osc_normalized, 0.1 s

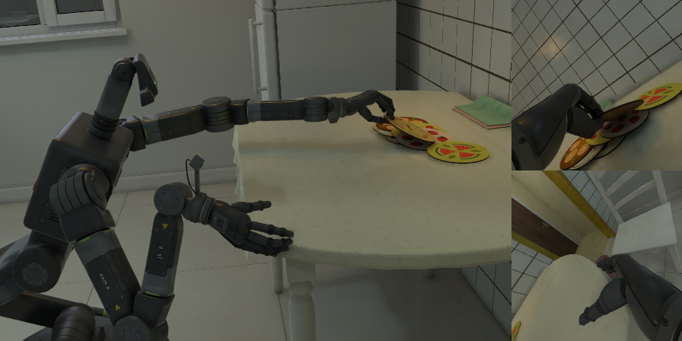R 577 -337 801, 92 33 -23, 27 -93 -23, 96, tips 15 -12 123, 21 106 124, 4 106 125, -13 107 122, -28 104 102. L 967 194 844, 77 1 -63, -63 -1 -77, 1, tips 15 -36 123, 21 -51 125, 4 -54 124, -12 -54 121, -28 -52 109. Camera 503 -1452 1333, 3 94 -35, 100 -6 -8

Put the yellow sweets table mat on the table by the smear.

[0.000, 0.000, 0.000, 0.000, 0.000, 0.000, -1.00, 0.000, 0.000, 0.000, 0.000, 0.000, 0.000, 0.000, 0.000, 0.000, 0.000, 0.000, 0.000, 0.000, 0.000, 0.000, 0.000, 0.001, 0.004, 0.002, -0.005, 0.003, 1.00, 0.000, 0.000, 0.000, 0.000, 0.000, 0.000, 0.000, 0.000, 0.000, 0.000, 0.000, 0.000, 0.000, 0.000, 0.000]
